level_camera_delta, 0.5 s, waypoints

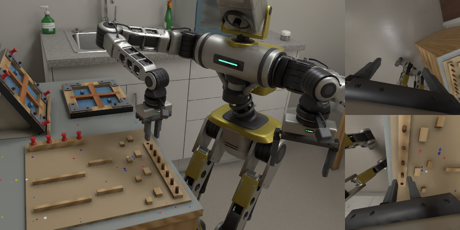R -36 594 1029, -4 100 6, -81 0 -59, 26. L 329 467 700, 0 100 0, -96 0 30, 110. Base. Camera 671, 2 45 89, 100 -6 0

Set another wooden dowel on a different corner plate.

R499533502500500500500 L500500500 B500500500
